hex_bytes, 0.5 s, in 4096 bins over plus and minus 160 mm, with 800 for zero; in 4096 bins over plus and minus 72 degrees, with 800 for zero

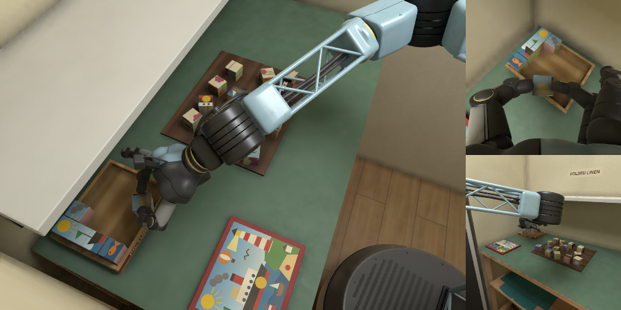R -188 636 290, -70 71 -12, -19 -2 98, 32, tips 0 -29 157, 30 111 168, 0 26 160, -30 110 168. Camera 738, 1 84 54, 100 -1 0

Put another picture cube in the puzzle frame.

B0D821B1E5E77E3A24CFD800800800800800800800800800800800800
